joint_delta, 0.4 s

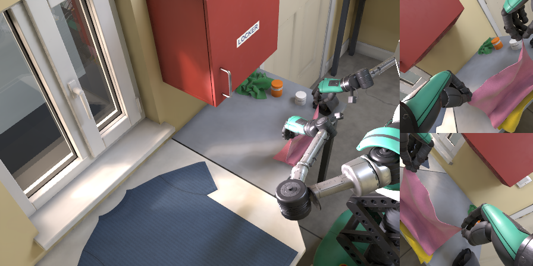R joints 73 69 -81 143 25 -67 65, 434 -131 919, 26 -1 -96, 92 31 25, 0, tips 14 42 122, 20 55 125, 4 54 124, -12 51 122, -28 53 110. L joints 80 58 -88 142 23 -76 76, 429 90 919, 26 -1 -97, -94 24 -25, 0, tips 13 -44 125, 21 -50 126, 3 -48 126, -12 -47 122, -28 -49 109. Torso joints 233. Base. Camera -88 1105 2169, 48 -48 -73, -77 -63 -9

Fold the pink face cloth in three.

R601480566468776433422500t501504499i500496499m500500500r500500500l500500500 L578486591469768457424500t503487496i499509497m501504498r500499500l500499500 T501 B500500500
